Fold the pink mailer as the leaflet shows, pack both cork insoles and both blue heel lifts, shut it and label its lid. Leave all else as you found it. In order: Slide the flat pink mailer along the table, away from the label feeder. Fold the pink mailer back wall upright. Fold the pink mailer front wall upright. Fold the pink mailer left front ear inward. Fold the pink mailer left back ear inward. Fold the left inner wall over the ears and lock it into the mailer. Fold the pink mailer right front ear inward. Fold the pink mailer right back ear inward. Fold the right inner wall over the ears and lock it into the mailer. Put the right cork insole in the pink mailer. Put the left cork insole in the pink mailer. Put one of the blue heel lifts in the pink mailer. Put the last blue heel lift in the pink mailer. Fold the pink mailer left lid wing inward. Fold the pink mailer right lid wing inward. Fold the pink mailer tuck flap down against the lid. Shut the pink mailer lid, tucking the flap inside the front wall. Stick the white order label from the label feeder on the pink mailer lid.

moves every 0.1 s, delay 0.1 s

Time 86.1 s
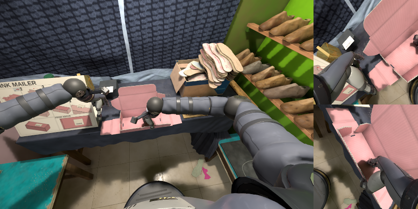C550 R492647336520595477445530578064t519529619i521605624m502610622r488607622l472604602e576585319 L429625350504596472502472404072t515512623i515394623m506457574r490460566l479461560e378563277 E490550

L519494515497497492500
L530497507500495487500
L525499495503496489500
L514499485505498494500
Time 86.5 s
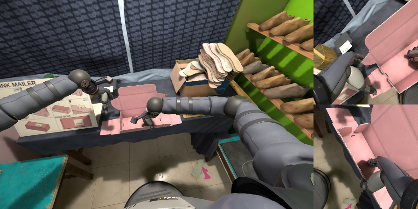C550 R492647336520595477445530578064t519529619i521605624m502610621r488607622l472604602e576585319 L438623354517594470503470405072t515512623i515394623m506457574r490460566l479461560e382564281 E490550

L507498476508499498500e483499478
L506499472510500499500e482498475
L505499476509500499500
L503500484506500500500
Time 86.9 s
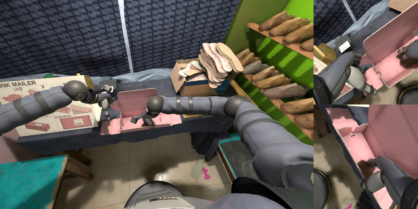C550 R492647336520595477445530578064t519529618i521605624m502610621r488607622l472604602e576585319 L442622344520596483503482402072t515512623i515394623m506457574r490460566l479461560e376564273 E490550

L495501501503501503500
L486503513501502508500
L475503510501502514500
L470505498503502517500
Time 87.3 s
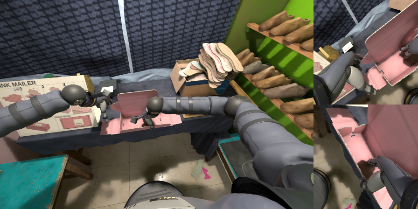C550 R492647336520595477445530578064t519529619i521605624m502610621r488607622l472604602e576585319 L436622344509599488502487401072t515512623i515394623m506457574r490460566l479461560e374564270 E490550

L481514482506503513500
L496524470507504506500
L504528465507505502500
L505526468505505501500
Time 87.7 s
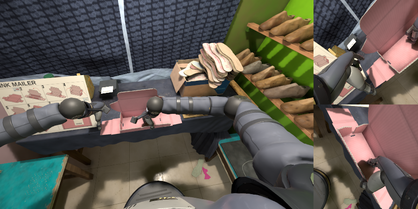C550 R492647336520595477445530578064t519529619i521605624m502610621r488607622l472604602e576585319 L432631333496600498498497400072t515512623i515394623m506457574r490460566l479461560e370567261 E490550

L503516480503503500500e495503486
L501507494
hold
L500501502
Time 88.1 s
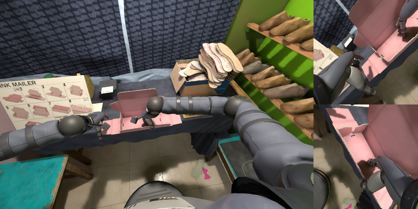C550 R492647336520595477445530578064t519529618i521605624m502610622r488607622l472604602e576585319 L432635328496600501495501400072t515512623i515394623m506457574r490460566l479461560e368568257 E490550

hold
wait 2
L499500502
hold
hold
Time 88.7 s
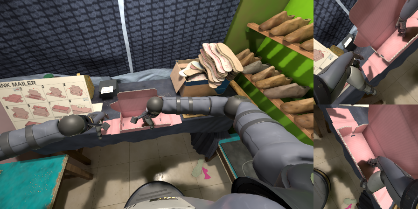C550 R492647336520595477445530578064t519529619i521605624m502610622r488607622l472604602e576585319 L432634328496600500495500400072t515512623i515394623m506457574r490460566l479461560e368568257 E490550

hold
hold
hold
hold
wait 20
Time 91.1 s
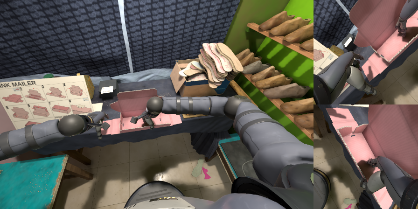C550 R492647336520595477445530578064t519529619i521605624m502610622r488607622l472604602e576585319 L432634328496600500495500400072t515512623i515394623m506457574r490460566l479461560e368568257 E490550

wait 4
Rt498498506
Rt499502506
hold
hold
hold
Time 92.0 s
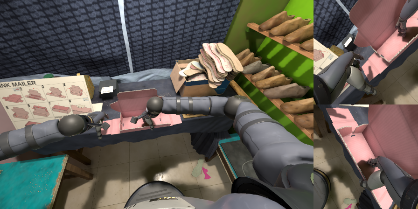C550 R492647336520595477445530578064t518529625i521605624m502610622r488607622l472604602e576585319 L432634328496600500495500400072t515512623i515394623m506457574r490460566l479461560e368568257 E490550

hold
hold
hold
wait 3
Le501509496
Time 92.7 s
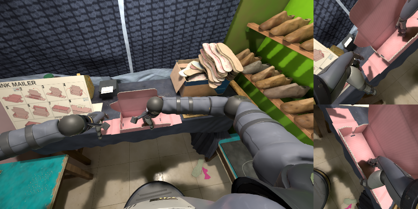C550 R492647336520595477445530578063t518530625i521605624m502610622r488607622l472604602e576585319 L432634328496600500495500400072t515512623i515394623m506457574r490460566l479461560e368568257 E490550

Le502518492
Le503522490
Le504523490
Le505523491
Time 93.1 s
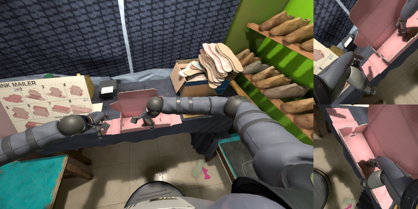C550 R492647336520595477445530578063t518530625i521605624m502610622r488607622l472604602e576585319 L432635328496600500495500400072t515512623i515394623m506457574r490460566l479461560e369574254 E490550

Le506523491
Le507524490
Le509525490
Le510526490
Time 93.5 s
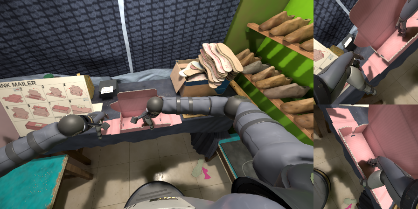C550 R492647336520595477445530578063t518530625i521605624m502610622r488607622l472604602e576585319 L432635328496600500495500400072t515512623i515394623m506457574r490460566l479461560e372586249 E490550

L500501502e512527490
Le515528490
Le517529490
Le519529490
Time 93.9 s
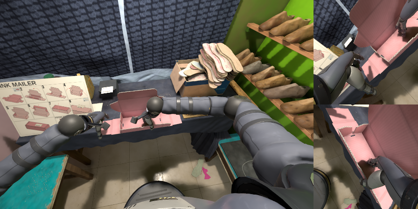C550 R492647336520595477445530578063t518530625i521605624m502610622r488607622l472604602e576585319 L432635328497600500495500400072t515512623i515394623m506457574r490460566l479461560e378598245 E490550

Le521528491
hold
Le506508498
hold
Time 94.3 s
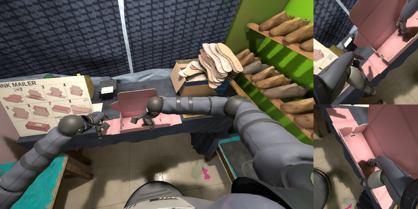C550 R492647336520595477445530578063t518530625i521605624m502610622r488607622l472604602e576585319 L432635328496600500495500400072t515512623i515394623m506457574r490460566l479461560e384606242 E490550

hold
hold
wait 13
Rt501514499
Rt501515499
